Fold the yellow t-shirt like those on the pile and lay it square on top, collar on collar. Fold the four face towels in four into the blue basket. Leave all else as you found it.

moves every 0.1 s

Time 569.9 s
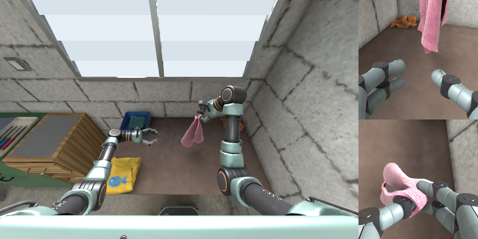C549 R529622360460587530507470595000t500497641i512505644m488504643e550618278 L462664354592534519520500402032t500525646i512476646m488476646e420621268 E500550

hold
hold
hold
hold
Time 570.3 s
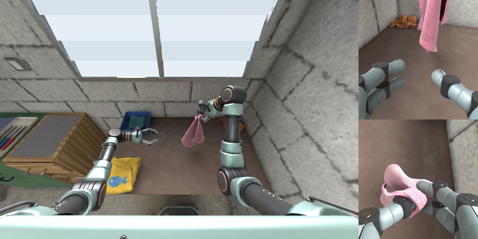C549 R529622360460587530507470595000t500497641i512505644m488504643e550618278 L462664354592534519520500402032t500525646i512476646m488476646e420621268 E500550

hold
hold
hold
hold
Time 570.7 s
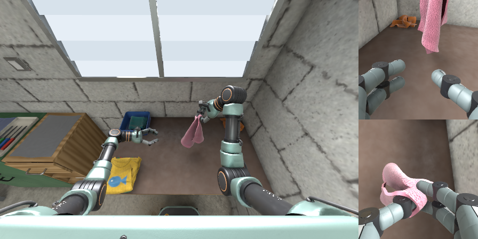C549 R529622360460587530507470595000t500497641i512505644m488504643e550618278 L462664354592534519520500402032t500525646i512476646m488476646e420621268 E500550

hold
hold
hold
hold
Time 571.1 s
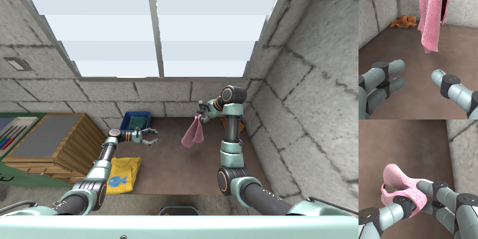C549 R529622360460587530507470595000t500497641i512505644m488504643e550618278 L462664354592534519520500402032t500525646i512476646m488476646e420621268 E500550

hold
hold
hold
hold
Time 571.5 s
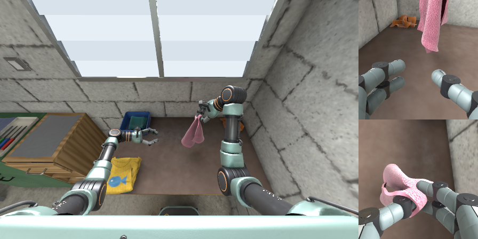C549 R529622360460587530507470595000t500497641i512505644m488504643e550618278 L462664354592534519520500402032t500525646i512476646m488476646e420621268 E500550

hold
hold
hold
hold
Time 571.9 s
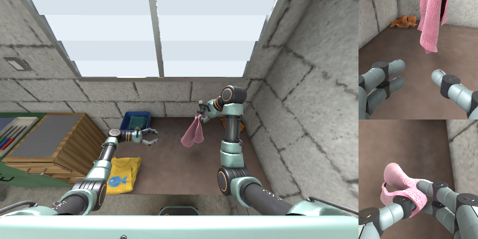C549 R529622360460587530507470595000t500497641i512505644m488504643e550618278 L462664354592534519520500402032t500525646i512476646m488476646e420621268 E500550

hold
hold
hold
hold
